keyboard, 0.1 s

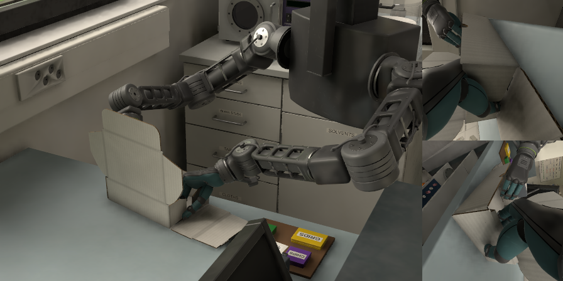R -234 816 1477, -37 81 -45, 77 0 -64, 21, tips 16 33 122, 24 70 125, 6 68 124, -10 41 61. L -80 842 1327, -48 66 -58, 80 6 -60, 0, tips 14 -36 125, 20 -49 123, 4 -51 124, -13 -51 121. Base. Camera 859, 0 43 90, 100 1 0

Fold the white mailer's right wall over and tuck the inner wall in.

R> f2 x18 thumb 0 2 0 index 0 -1 0 middle 0 -1 0
